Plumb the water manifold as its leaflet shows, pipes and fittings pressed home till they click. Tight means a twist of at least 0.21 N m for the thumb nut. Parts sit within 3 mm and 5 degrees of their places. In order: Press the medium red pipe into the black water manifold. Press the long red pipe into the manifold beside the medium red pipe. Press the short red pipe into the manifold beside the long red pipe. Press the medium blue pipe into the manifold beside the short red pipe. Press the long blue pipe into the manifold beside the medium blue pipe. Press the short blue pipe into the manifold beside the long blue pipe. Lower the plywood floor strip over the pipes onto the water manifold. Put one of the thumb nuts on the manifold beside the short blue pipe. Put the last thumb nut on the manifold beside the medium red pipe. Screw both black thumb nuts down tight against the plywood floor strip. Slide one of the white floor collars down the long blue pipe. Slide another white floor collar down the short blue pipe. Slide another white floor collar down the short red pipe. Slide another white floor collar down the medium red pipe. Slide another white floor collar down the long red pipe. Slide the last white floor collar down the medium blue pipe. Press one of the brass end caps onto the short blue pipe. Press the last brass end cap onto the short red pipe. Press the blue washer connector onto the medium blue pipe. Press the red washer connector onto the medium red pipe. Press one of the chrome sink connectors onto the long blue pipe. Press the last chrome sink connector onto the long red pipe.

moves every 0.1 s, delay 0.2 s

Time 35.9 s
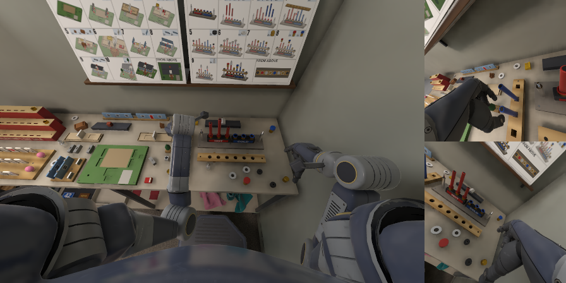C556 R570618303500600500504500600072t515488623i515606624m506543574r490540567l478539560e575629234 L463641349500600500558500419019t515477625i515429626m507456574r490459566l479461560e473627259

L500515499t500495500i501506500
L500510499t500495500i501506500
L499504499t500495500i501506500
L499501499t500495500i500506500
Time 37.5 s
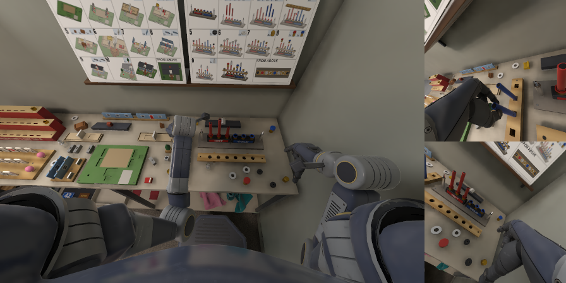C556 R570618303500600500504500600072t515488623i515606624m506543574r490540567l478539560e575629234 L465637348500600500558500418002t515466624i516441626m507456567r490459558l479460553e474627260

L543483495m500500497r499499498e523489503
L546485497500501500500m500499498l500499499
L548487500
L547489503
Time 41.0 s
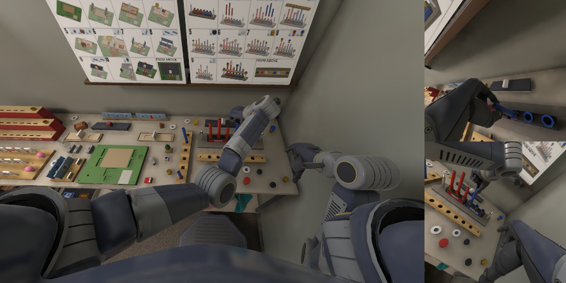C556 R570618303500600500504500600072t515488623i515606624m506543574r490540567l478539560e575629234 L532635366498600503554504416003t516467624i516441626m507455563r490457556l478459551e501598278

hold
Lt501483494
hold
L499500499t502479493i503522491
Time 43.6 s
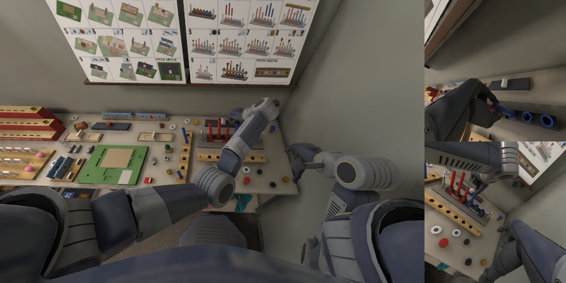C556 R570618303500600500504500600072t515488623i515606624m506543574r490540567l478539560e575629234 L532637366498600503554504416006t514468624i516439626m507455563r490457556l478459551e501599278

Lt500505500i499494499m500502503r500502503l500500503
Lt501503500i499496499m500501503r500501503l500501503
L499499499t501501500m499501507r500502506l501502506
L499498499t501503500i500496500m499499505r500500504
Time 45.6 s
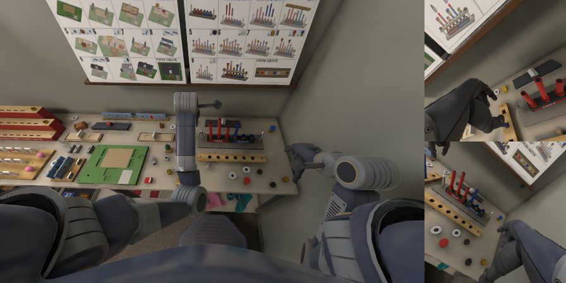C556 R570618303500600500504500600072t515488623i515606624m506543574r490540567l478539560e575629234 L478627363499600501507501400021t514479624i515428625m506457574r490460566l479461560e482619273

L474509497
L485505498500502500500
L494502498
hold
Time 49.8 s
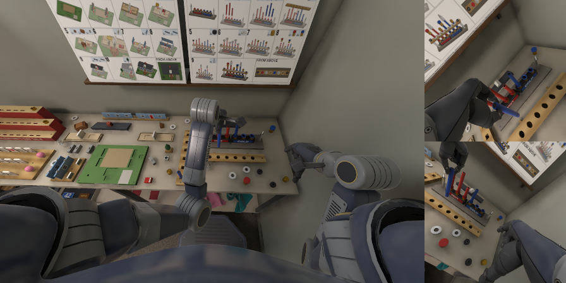C556 R570618303500600500504500600072t515488623i515606624m506543574r490540567l478539560e576629234 L513622348500600499465499406003t515466624i517441625m507455563r490458556l478458551e487617267

L542496523500509499500e519476518
L539497527500508499500
L532498527501507499500
L523500524501506499500
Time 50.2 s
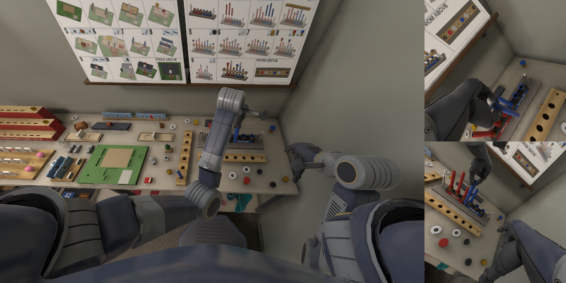C556 R570618303500600500504500600072t515488623i515606624m506543574r490540567l478539560e575629234 L534620356499600499453499412003t515466624i517441625m507455563r490457556l478458551e495607275

L513503516
L504505507
L500504502
Lt503484495
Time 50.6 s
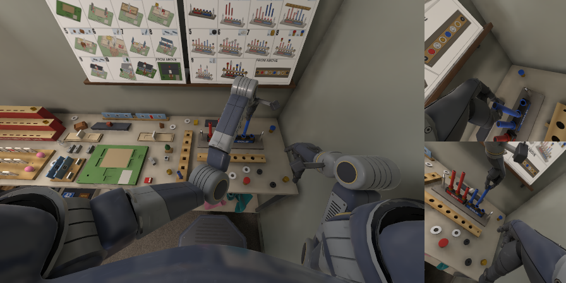C556 R570618303500600500504500600072t515488623i515606624m506543574r490540567l478539560e575629233 L543621365500600499447499415003t515466624i517441625m507455563r490457556l478458551e497601281

hold
hold
hold
L498499499
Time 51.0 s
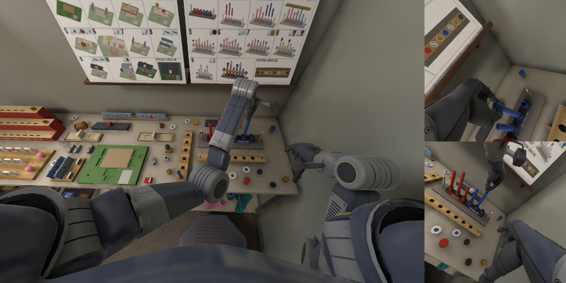C556 R570617303500600500504500600072t515488623i515606624m506543574r490540567l478539560e575629234 L543622366500600500447500415003t516466624i517441625m507455563r490457556l478458551e497601281

hold
L498499499
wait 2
L498502498502500500500
L498504497503500500500
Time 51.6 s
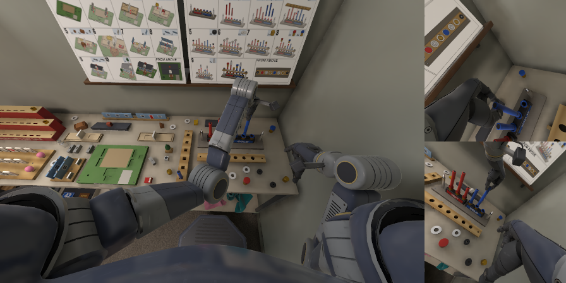C556 R570618303500600500504500600072t515488623i515606624m506543574r490540567l478539560e575629234 L543622366500600500447500415003t516466624i517441625m507455563r490457556l478458551e497601281

L499506497
L499507498
L499509499
L499508500
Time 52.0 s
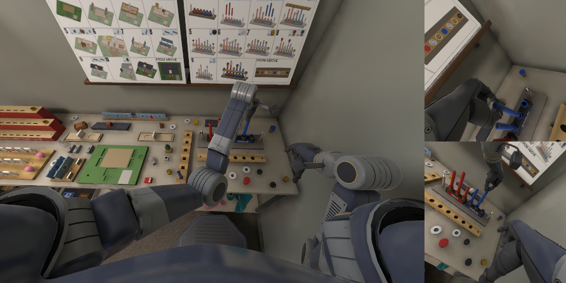C556 R570617303500600500504500600072t515488623i515606624m506543574r490540567l478539560e575629234 L543624365500600502447502415003t516466624i517441625m507455563r490457556l478458551e496604279

hold
L498500499
hold
hold
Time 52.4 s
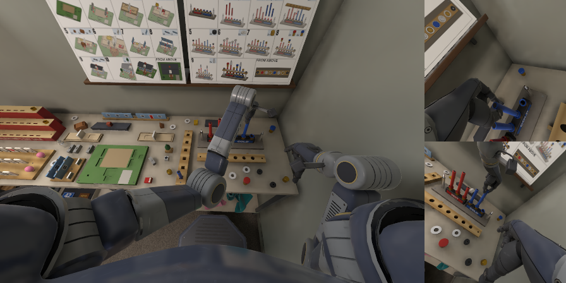C556 R570618303500600500504500600072t515488623i515606624m506543574r490540567l478539560e575629234 L543627365500600502447502415003t516466624i517441625m507455563r490457556l478458551e495605279

L499504498t503481493i502519493
L499508499t504472488i504528487
L499510499t505470487i506529486
L499509499t504469486i506529485
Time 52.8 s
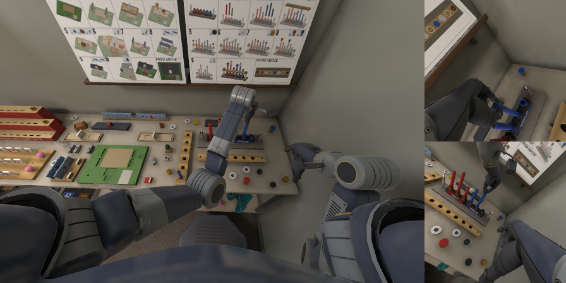C556 R570618303500600500504500600072t515488623i515606624m506543574r490540567l478539560e575629234 L543629365500600502447502415003t516466624i516441625m507455563r490457556l478458551e494606279

L499509498
L498511498
L498512499
L498511499
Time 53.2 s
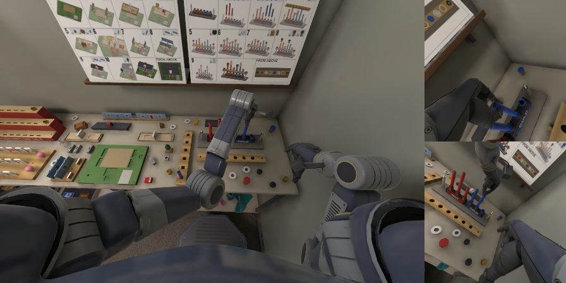C556 R570617303500600500504500600072t515488623i515606624m506543574r490540567l478539560e575629234 L543630366501600503447503415002t517465624i516441625m507455562r490457556l478458551e494606279

L499505498
L499499498
L499497498
L499495498
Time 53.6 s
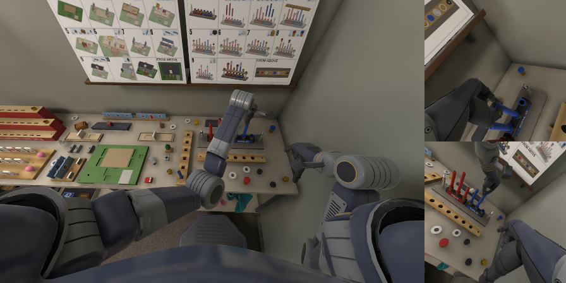C556 R570618304500600500504500600072t515488623i515606624m506543574r490540567l478539560e576629234 L543630366501600503447503415002t517465624i516441625m507455562r490457556l478458551e494606279

hold
L499495498
hold
hold
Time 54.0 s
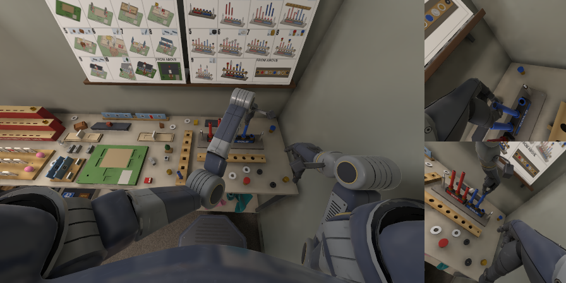C556 R570617303500600500504500600072t515488623i515606624m506543574r490540567l478539560e575629233 L543630365500600502447502415002t517465624i516441625m507455562r490457556l478458551e494606278

L499498498t501484495i503516494
L499500498t500501500i500501500
Lt500501500i500499500
Lt500503500i499498500
Lt501503500i500498500
Lt500505500i500497499m500500502r500501502l500501501
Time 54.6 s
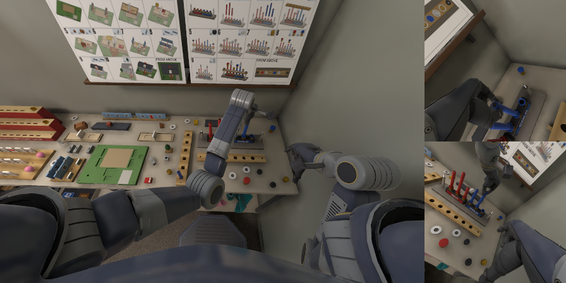C556 R570617303500600500504500600072t515488623i515606624m506543574r490540567l478539560e575629234 L543630365500600502447502415005t516467624i515438626m507455562r490457556l478458551e494606278

Lt499504500i500496499m500503504r501503503l500500503
L499498499t499503500i500496500m500501507r500502506l500501504
L499490499t499507500i500493500m500500504r500501504
L498480498m500500503l501502504
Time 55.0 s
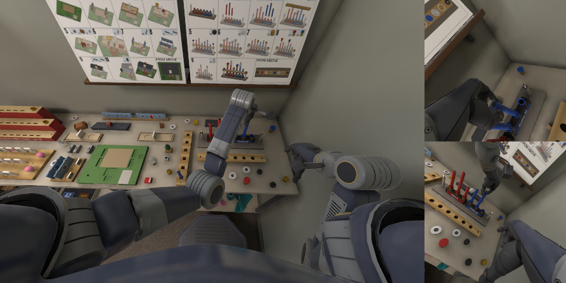C556 R570618303500600500504500600072t515488623i515606624m506543574r490540567l478539560e575629234 L543630365500600502447502415011t516472624i515434625m507457566r490459558l478459553e494606278

L494477494m500500502r500500502
L489479486m499500505r500500502l501501503e504500494
L479484476500501500500r500500502
L470490468500502500500r500500502
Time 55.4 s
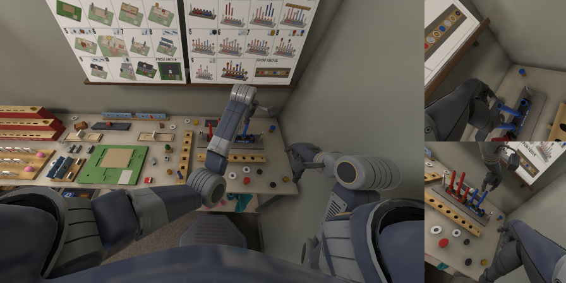C556 R570618303500600500504500600072t515488623i515606624m506543574r490540567l478539560e575629233 L541622364500600502447502415020t515478624i515428625m507457570r490460563l478461558e495605278

L464496466499502500500r500500502l500500501
L462501466499502501500r500500502
L460505467499502501500
L460507468499503500500
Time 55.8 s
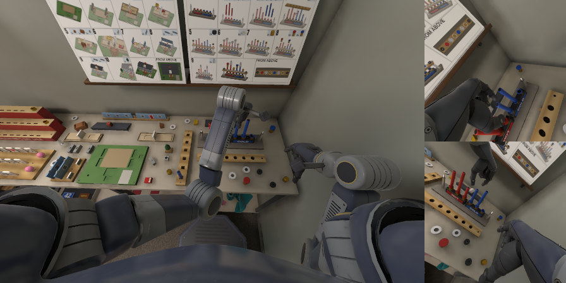C556 R570618303500600500503500600072t515488623i515606624m506543574r490540567l478539560e575629234 L528619351501600503445503416021t515478624i515428625m506457574r490460565l479461559e490615269

L460510470
L459512471499502501500
L458514472498502501500e473517479
L458515473498502500500
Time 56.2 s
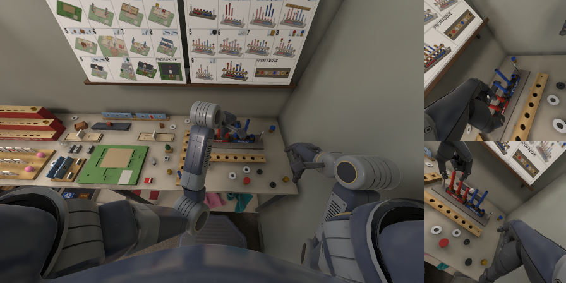C556 R570618303500600500503500600072t515488623i515606624m506543574r490540567l478539560e575629234 L511622337500600503443502418021t515478624i515428625m506457574r490460566l478461560e478625261

L459516474499502500500
L458518475499502501500
L458519477499502501500
L458520478499502500500
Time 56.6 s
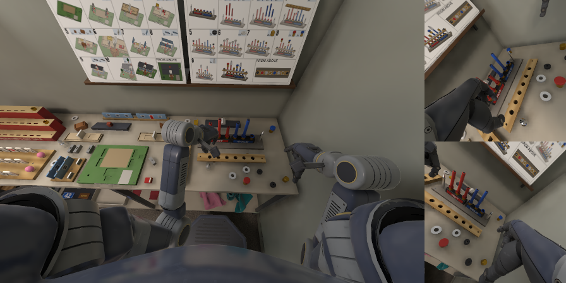C556 R570618303500600500504500600072t515488623i515606624m506543574r490540567l478539560e575629234 L493629325500600502440501420021t515478624i515428625m506457574r490460566l478461560e461632250

L458521478499502500500
L459521479500502500500
L463520482500502500500
L468518485
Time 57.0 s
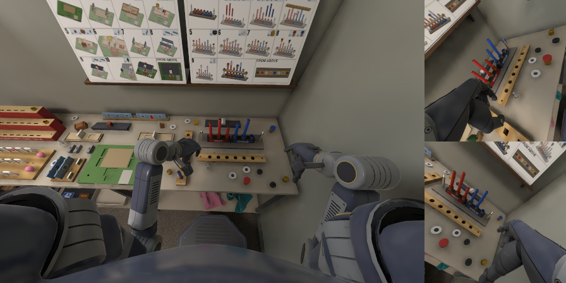C556 R570618303500600500504500600072t515488623i515606624m506543574r490540567l478539560e575629234 L477637317500600501438500422021t515478624i515428625m506457574r490460566l478461560e444633239

L478513490
L488508494e487494489
L495504497e493497496
Le498499500
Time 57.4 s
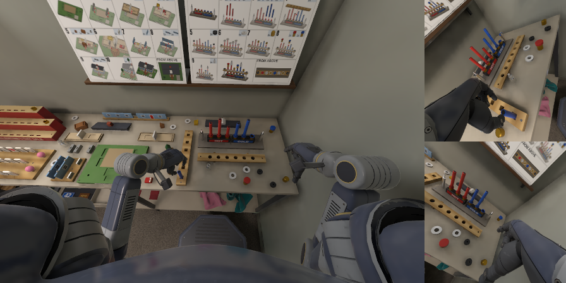C556 R570618304500600500504500600072t515488623i515606624m506543574r490540567l478539560e576629234 L463645311500600501436500423021t515478624i515428625m506457574r490460566l478461560e428627225

hold
hold
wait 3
L501500499
hold
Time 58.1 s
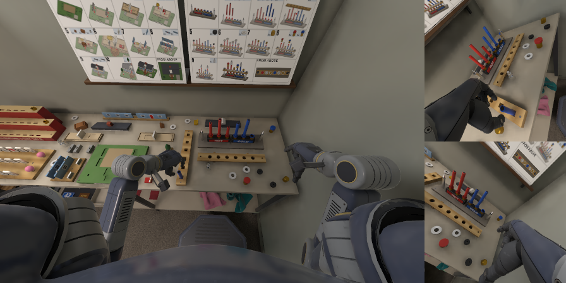C556 R570617304500600500504500600072t515488623i515606624m506543574r490540567l478539560e576629234 L462646310499600500436500423021t515478624i515428625m506457574r490460566l478461560e427627224

hold
hold
L500507499499500499500t500496500i500503500
L500515498
L499517498t500496500
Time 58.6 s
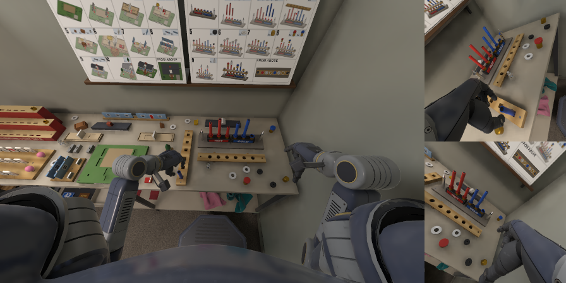C556 R570617304500600500504500600072t515488623i515606624m506543574r490540567l478539560e576629234 L462646310500600500436500423021t515478624i515428625m506457574r490460566l478461560e427627224

L499516499t499497500i499503500
L500510499t499497500
L500504499t500497500i500503500
Lt500497500i500504500
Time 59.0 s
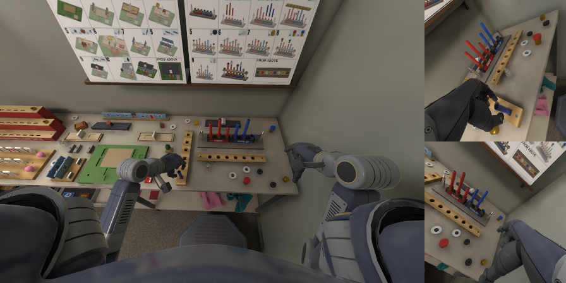C556 R570617304500600500504500600072t515488623i515606624m506543574r490540567l478539560e576629234 L462654310500600499436500423014t515473624i515431625m506457574r490460566l478461560e424625221

L500500499t500497500i500504500
Lt500497500i500504500
Lt500497500i500504500
Lt500497500i500504500
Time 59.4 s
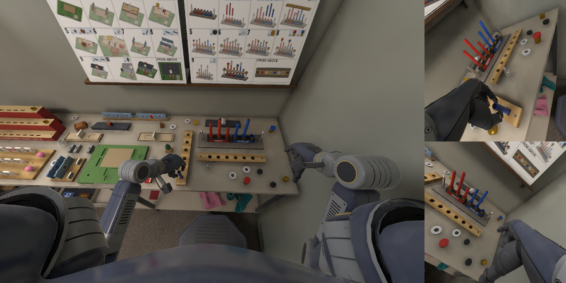C556 R570617304500600500504500600072t515488623i515606624m506543574r490540567l478539560e576629234 L462654310500600500436500423009t515470624i515435625m506457574r490460566l478461560e424625221

Lt500497500i500504500
Lt500496500i500505500
Lt500497499i500504499
Lt501491497i502510497m500500498r500500498l500500498
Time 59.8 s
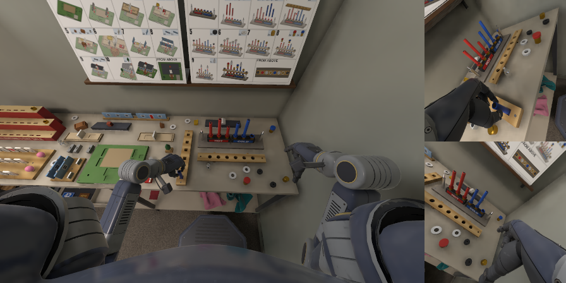C556 R570617304500600500504500600072t515488623i515606624m506543574r490540567l478539560e576629234 L462654310500600500436500423004t515467624i515439626m506457574r490460566l478461560e424625221

Lt502484494i503515494m501500497r500500497l501500497
Lr500500497
Lt501483494i502516494m500500497r500500497l501499497
Lm500500497r500500497
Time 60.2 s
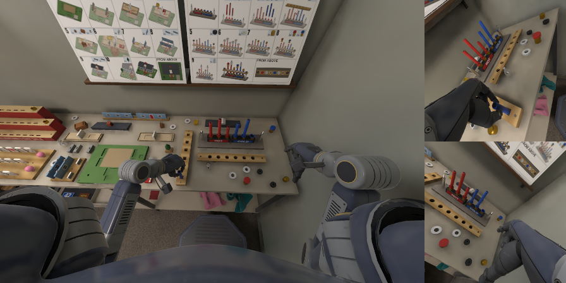C556 R570617304500600500504500600072t515488623i515606624m506543574r490540567l478539560e576629234 L462654310500600500436500423002t515465624i516440625m507457571r490460563l479461557e424625221

L500498499m500500497r500500497l500500498
L500489499t502484495m500500497r500500497l500500498
L500479499
L505473501500501500500m500500497r500499497l500499498
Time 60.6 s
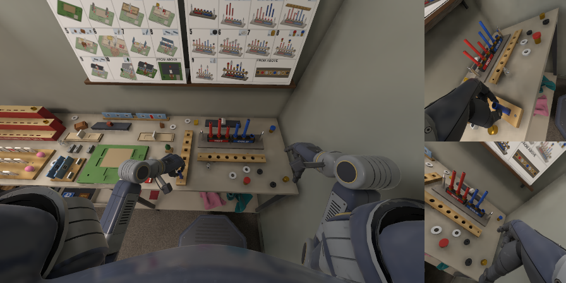C556 R570617304500600500504500600072t515488623i515606624m506543574r490540567l478539560e576629234 L462652310500600500436500423002t515465624i516440625m507456568r490460560l479460554e425625222

L513471503
L528476506500502500500m500500497l500499498
L541483510500503500500m500499498r500499499
L547488512500503500500
